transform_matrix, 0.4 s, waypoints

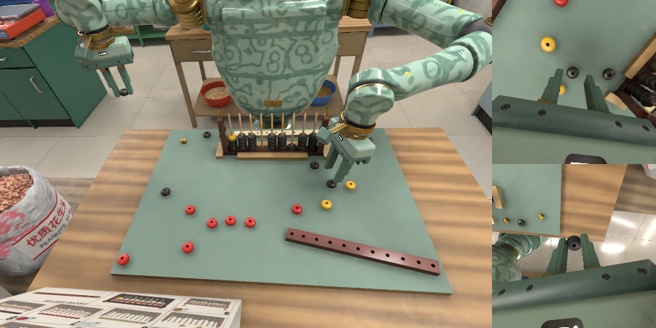R 319 -386 219, -1 0 -100, 32 -95 0, 22. L 463 148 72, 6 -17 -98, -94 -34 0, 36. Base. Camera 902 6 563, -68 -11 -73, -8 99 -8
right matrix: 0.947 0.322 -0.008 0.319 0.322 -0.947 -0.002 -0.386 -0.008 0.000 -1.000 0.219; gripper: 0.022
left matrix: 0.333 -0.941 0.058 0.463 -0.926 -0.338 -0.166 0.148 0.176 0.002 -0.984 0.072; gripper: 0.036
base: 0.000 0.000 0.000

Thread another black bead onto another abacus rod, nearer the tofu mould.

right matrix: 0.867 0.499 -0.010 0.332 0.499 -0.867 -0.005 -0.355 -0.011 0.000 -1.000 0.217; gripper: 0.000
left matrix: 0.333 -0.941 0.059 0.464 -0.926 -0.338 -0.166 0.149 0.176 0.001 -0.984 0.072
